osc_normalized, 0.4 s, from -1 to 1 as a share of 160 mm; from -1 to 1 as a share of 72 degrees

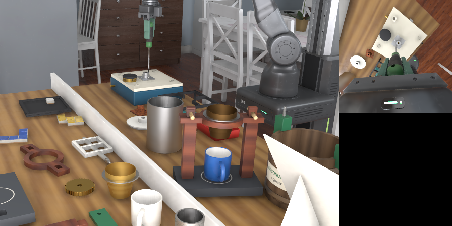R 445 -353 1036, 0 0 -100, -78 -62 0, 33. Base. Camera 1314 1323 1403, -47 -81 -34, -87 49 4

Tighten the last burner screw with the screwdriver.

[-0.004, -0.003, -0.039, 0.000, 0.000, 0.000, 0.99, 0.000, 0.000, 0.000]
